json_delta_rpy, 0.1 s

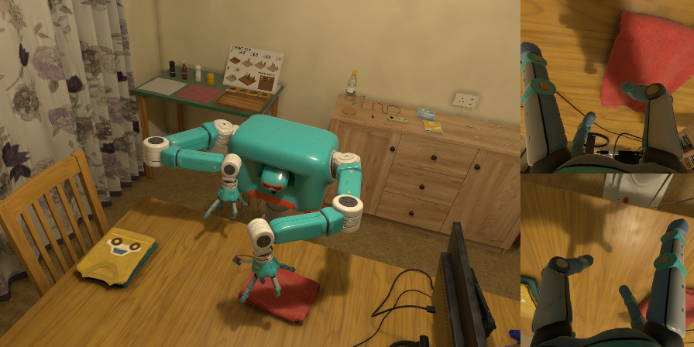R 313 -115 118, 10 -2 -99, 50 87 3, 56, tips 0 -35 123, 93 0 112, 0 35 123, -96 0 109. L 573 170 125, 0 22 -98, -55 -82 -18, 55, tips 0 34 123, 96 0 108, 0 -35 123, -96 0 108. Base. Camera 1285 372 1056, -77 -29 -56, -39 92 7

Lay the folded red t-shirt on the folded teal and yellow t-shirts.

{"right": {"position": {"x": 4.4, "y": 8.3, "z": -0.5}, "rotation": {"roll": 0.5, "pitch": 0.1, "yaw": 0.8}, "grip": 0.42, "thumb": {"thumb_x": 0.0, "thumb_y": 2.2, "thumb_z": -0.5}, "middle": {"middle_x": 0.0, "middle_y": -3.9, "middle_z": -1.0}}, "left": {"position": {"x": -1.6, "y": -3.4, "z": -0.9}, "rotation": {"roll": -0.2, "pitch": 0.3, "yaw": 0.8}, "grip": 0.38, "thumb": {"thumb_x": 0.0, "thumb_y": -1.3, "thumb_z": 0.0}, "middle": {"middle_x": 0.0, "middle_y": 1.5, "middle_z": -0.1}}, "base": {"forward": 0.4, "left": 0.0, "turn_left": 0.0}}
